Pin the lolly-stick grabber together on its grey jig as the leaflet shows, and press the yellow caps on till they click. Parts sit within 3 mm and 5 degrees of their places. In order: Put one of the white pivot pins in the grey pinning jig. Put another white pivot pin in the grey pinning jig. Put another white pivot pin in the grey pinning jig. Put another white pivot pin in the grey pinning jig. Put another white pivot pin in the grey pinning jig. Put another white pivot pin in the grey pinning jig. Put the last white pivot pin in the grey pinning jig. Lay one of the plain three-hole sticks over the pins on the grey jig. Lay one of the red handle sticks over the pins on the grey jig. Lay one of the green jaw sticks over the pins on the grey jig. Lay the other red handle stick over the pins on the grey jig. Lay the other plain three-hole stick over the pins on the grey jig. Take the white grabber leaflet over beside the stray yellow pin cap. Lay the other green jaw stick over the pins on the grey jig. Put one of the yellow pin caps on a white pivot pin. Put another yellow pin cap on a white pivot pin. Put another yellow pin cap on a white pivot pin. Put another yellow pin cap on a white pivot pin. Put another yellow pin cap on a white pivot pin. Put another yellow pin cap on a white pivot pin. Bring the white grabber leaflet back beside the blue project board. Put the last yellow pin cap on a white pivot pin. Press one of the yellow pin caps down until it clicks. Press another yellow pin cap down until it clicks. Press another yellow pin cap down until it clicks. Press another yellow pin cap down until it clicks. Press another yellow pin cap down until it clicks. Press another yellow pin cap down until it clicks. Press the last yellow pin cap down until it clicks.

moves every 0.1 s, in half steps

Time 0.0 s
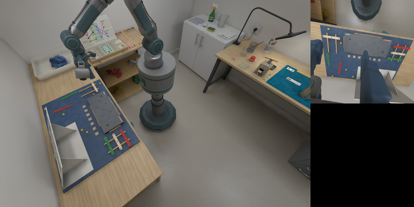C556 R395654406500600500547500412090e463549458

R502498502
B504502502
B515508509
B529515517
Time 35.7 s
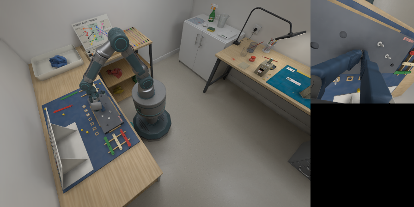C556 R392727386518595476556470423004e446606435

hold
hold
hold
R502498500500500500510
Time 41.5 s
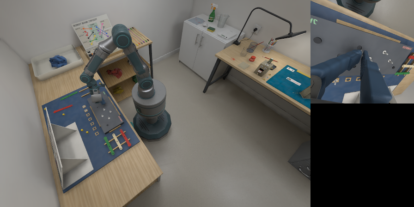C556 R391723400518595475556469423004e450604440

R514508510
hold
R502500502
hold
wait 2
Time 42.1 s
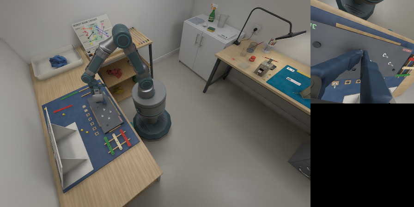C556 R392725401518595475556469423004e451604441

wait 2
R500504500
R500510498
R500512498
R502510498
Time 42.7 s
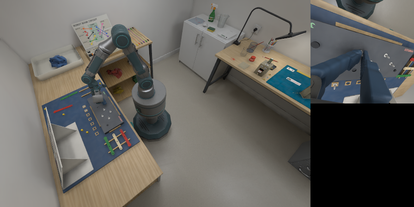C556 R391726401518595476556469423004e449604440

R502506500
R502504500
hold
hold
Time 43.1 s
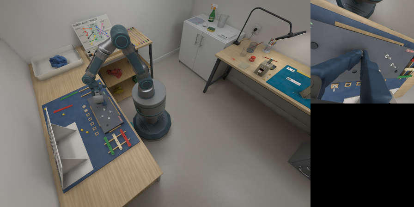C556 R391728401518595475556469423004e448605440

hold
R502498502500500502510
R502498502500500502507
hold
R502498500
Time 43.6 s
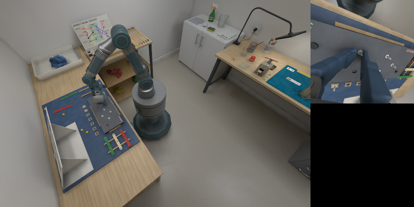C556 R391728401518595476556470423014e449605440

hold
hold
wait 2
R502486502
R502474500
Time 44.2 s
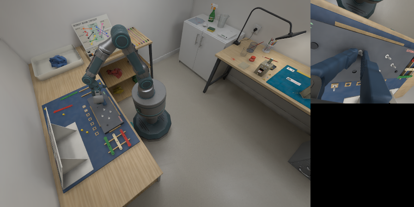C556 R391727401518595476556470423013e449604440

R496464499
R487464496
R462474489
R439488480
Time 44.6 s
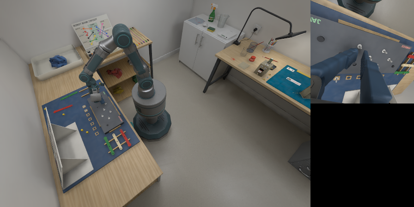C556 R388721400517595476556470423013e450604440

R415502472
R405508469
R405510469
R409510472
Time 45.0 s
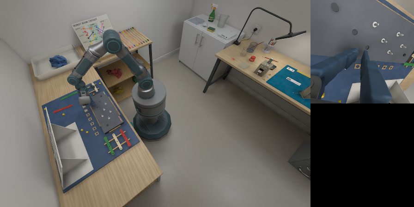C556 R369722394518595476556470423013e434610435

R420508475
R430510477
R447510481
R460512485
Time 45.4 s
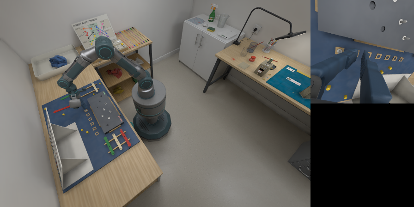C556 R354725389518595476556470423013e422617432

R477510491
R489510495
hold
hold
